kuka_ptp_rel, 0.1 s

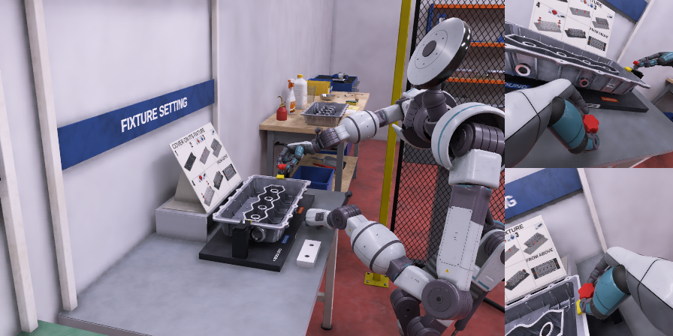R joints 129 110 -125 126 20 -25 126, 565 -530 175, 60 51 -62, 65 -76 0, 20, tips 22 30 153, 23 84 155, 9 56 79. L joints 38 25 -53 123 29 -48 63, 452 -199 32, -24 -76 -61, -95 30 1, 34, tips 21 -21 153, 22 -96 155, 9 -54 93. Torso joints 453. Base. Camera 837 1559 832, -6 -95 -30, -100 6 1

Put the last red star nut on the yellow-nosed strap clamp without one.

R: GRIP(4.2)
L: GRIP(34.2)
